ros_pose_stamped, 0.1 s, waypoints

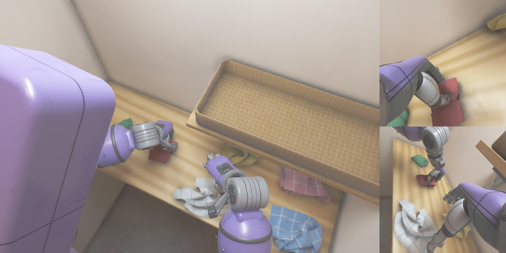R 380 -130 963, 0 0 -100, 65 76 0, 96, tips 15 -12 123, 21 106 124, 4 107 125, -13 107 122. L 476 100 832, -11 -3 -99, -97 -21 12, 21, tips 14 -29 124, 21 -65 125, 4 -65 126, -12 -65 122. Base. Camera 132 -212 1748, 42 26 -87, 44 -90 -5
right_pose: {position: {x: 0.3796, y: -0.1303, z: 0.9626}, orientation: {x: -0.344, y: -0.939, z: 0.000, w: 0.001}}
right_gripper: {position: 0.0960}
right_thumb: {thumb_x: 0.0151, thumb_y: -0.0121, thumb_z: 0.1231}
right_index: {index_x: 0.0210, index_y: 0.1060, index_z: 0.1241}
right_middle: {middle_x: 0.0040, middle_y: 0.1065, middle_z: 0.1253}
right_ring: {ring_x: -0.0125, ring_y: 0.1067, ring_z: 0.1216}
left_pose: {position: {x: 0.4762, y: 0.0999, z: 0.8323}, orientation: {x: 0.777, y: -0.627, z: -0.036, w: 0.046}}
left_gripper: {position: 0.0210}
left_thumb: {thumb_x: 0.0141, thumb_y: -0.0287, thumb_z: 0.1238}
left_index: {index_x: 0.0210, index_y: -0.0649, index_z: 0.1248}
left_middle: {middle_x: 0.0040, middle_y: -0.0646, middle_z: 0.1256}
left_ring: {ring_x: -0.0123, ring_y: -0.0649, ring_z: 0.1220}
base: {forward: 0.0000, left: 0.0000, turn_left: 0.000}

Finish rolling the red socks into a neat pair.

right_pose: {position: {x: 0.3804, y: -0.1303, z: 0.9629}, orientation: {x: -0.344, y: -0.939, z: 0.000, w: 0.001}}
right_thumb: {thumb_x: 0.0149, thumb_y: -0.0120, thumb_z: 0.1231}
right_index: {index_x: 0.0211, index_y: 0.1056, index_z: 0.1243}
right_middle: {middle_x: 0.0039, middle_y: 0.1063, middle_z: 0.1253}
right_ring: {ring_x: -0.0126, ring_y: 0.1067, ring_z: 0.1216}
left_pose: {position: {x: 0.4783, y: 0.1004, z: 0.8320}, orientation: {x: 0.777, y: -0.627, z: -0.032, w: 0.039}}
left_gripper: {position: 0.0267}
left_thumb: {thumb_x: 0.0151, thumb_y: -0.0244, thumb_z: 0.1239}
left_index: {index_x: 0.0214, index_y: -0.0666, index_z: 0.1255}
left_middle: {middle_x: 0.0036, middle_y: -0.0670, middle_z: 0.1250}
left_ring: {ring_x: -0.0123, ring_y: -0.0674, ring_z: 0.1220}
base: {forward: -0.0005, left: 0.0002, turn_left: 0.000}
